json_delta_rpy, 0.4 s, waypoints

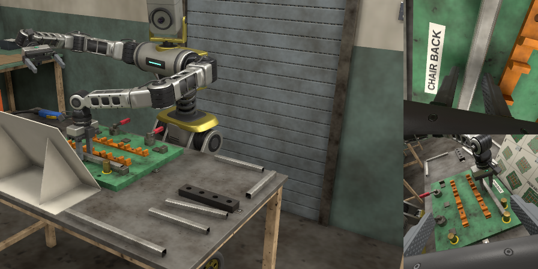R 437 -270 304, 2 91 -42, 100 -2 0, 110. L 503 53 46, -1 -1 -100, -98 -19 1, 34. Base. Camera 1321 1393 726, -68 -63 -36, -69 73 2

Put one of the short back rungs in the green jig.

{"right": {"position": {"x": 0.0, "y": 0.0, "z": 0.1}}, "left": {"position": {"x": 1.1, "y": 21.4, "z": 35.4}, "rotation": {"roll": 1.1, "pitch": -0.1, "yaw": 0.0}, "grip": 0.33}, "base": {"forward": -0.1, "left": 0.0, "turn_left": 0.0}}
